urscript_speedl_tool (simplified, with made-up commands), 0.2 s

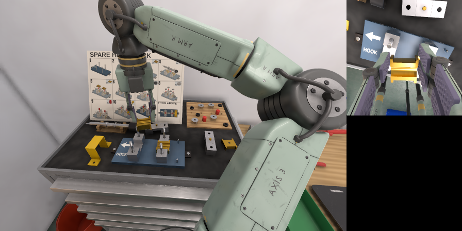R -94 246 327, 1 100 0, 98 -1 22, 41. Base. Camera 1349, 0 61 80, 100 0 0

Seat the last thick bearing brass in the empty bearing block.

speedl(in_tool([-0.022, -0.099, 0.069, 0.03, -0.02, 0.94]), a=5)
rq_move(188)
set_base([0.000, 0.000, 0.00])
